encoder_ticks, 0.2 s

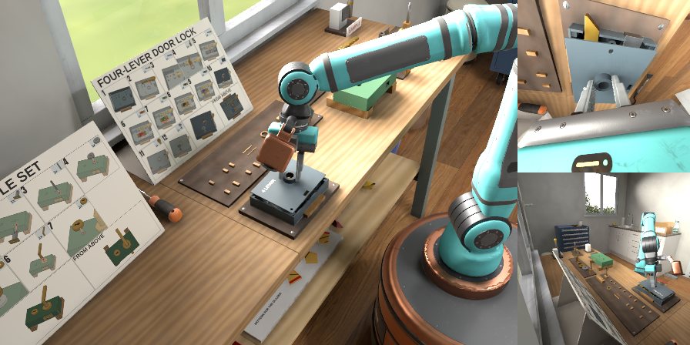R joints -50 -7 112 16 69 -79, 367 452 922, -12 25 -96, -84 -55 -4, 29. Camera -285 1117 1737, 57 -50 -65, -69 -72 -5
1480,1970,3319,2228,2834,1155,29

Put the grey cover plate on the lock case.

1480,1970,3324,2230,2829,1152,0
